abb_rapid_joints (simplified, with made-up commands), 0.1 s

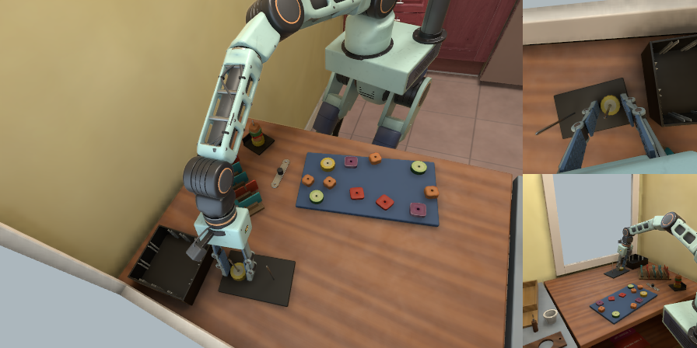R joints 7 69 36 50 -34 54 -9, 761 124 35, 23 13 -96, 49 -87 0, 49. Torso joints 306. Base. Camera 794 404 689, -32 -51 -80, -67 72 -19
MoveAbsJ [7.0,69.2,36.4,50.4,-33.9,53.9,-8.5], v10, fine, tool0;
g_MoveTo 49.2;
Set_torso [305.9];
Set_base [0.0,0.0,0.0];

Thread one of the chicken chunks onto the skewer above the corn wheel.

MoveAbsJ [6.9,68.8,36.5,50.3,-33.7,54.3,-8.5], v20, fine, tool0;
Set_base [-0.1,0.1,0.0];
